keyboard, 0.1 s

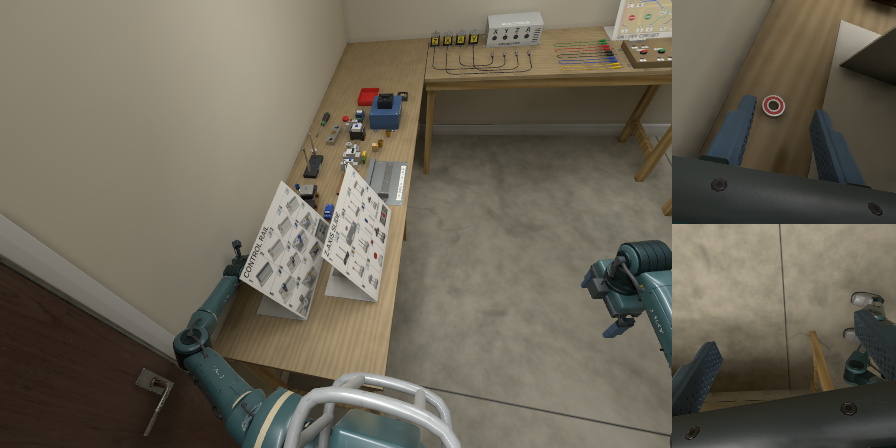R 477 799 337, 4 100 0, -6 0 -100, 110. L -467 1027 735, 6 62 78, 100 -1 -8, 46. Base. Camera 1912, -12 76 63, 99 16 0

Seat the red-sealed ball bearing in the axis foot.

L> d1 f5 w7 q1
